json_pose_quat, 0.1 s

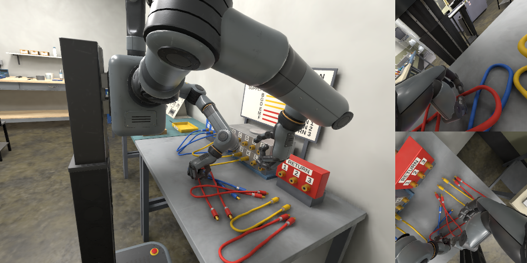R 383 -314 1057, -12 86 -50, 6 -49 -87, 47, tips 17 15 124, 26 79 125, 6 79 125, -13 41 66. L 286 -81 828, 0 0 -100, 99 -14 0, 0, tips 18 -31 107, 24 -50 108, 6 -45 64, -13 -42 57. Base. Camera -32 -742 1279, 40 87 -30, 92 -39 8
{"right": {"position": [0.383, -0.314, 1.057], "rotation": [0.499, -0.864, -0.058, 0.037], "gripper": 0.047, "thumb": [0.017, 0.015, 0.124], "index": [0.026, 0.079, 0.125], "middle": [0.006, 0.079, 0.125], "ring": [-0.013, 0.041, 0.066]}, "left": {"position": [0.286, -0.081, 0.828], "rotation": [0.002, 0.755, 0.656, 0.000], "gripper": 0.000, "thumb": [0.018, -0.031, 0.107], "index": [0.024, -0.050, 0.108], "middle": [0.006, -0.045, 0.064], "ring": [-0.013, -0.042, 0.057]}, "base": [0.000, 0.000, 0.000]}

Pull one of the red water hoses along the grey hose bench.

{"right": {"position": [0.382, -0.314, 1.057], "rotation": [0.499, -0.864, -0.058, 0.036], "gripper": 0.048}, "left": {"position": [0.273, -0.079, 0.846], "rotation": [0.002, 0.737, 0.676, 0.000], "gripper": 0.001, "thumb": [0.020, -0.051, 0.098], "index": [0.022, -0.031, 0.094]}}
